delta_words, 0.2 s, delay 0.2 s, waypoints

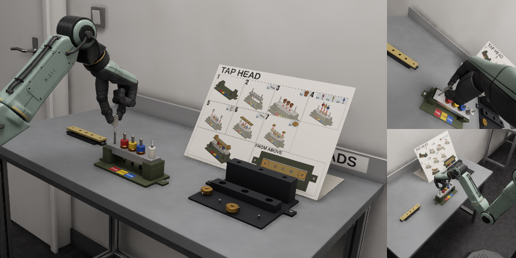R -190 313 1105, 3 100 3, 63 -5 78, 4, tips 20 40 148, 23 70 149, 8 54 76, -13 52 68. Camera 453, 2 29 96, 100 -6 0

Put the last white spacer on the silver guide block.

R down 4 near 1 close 4t502517495i502485495m500500500r500500500
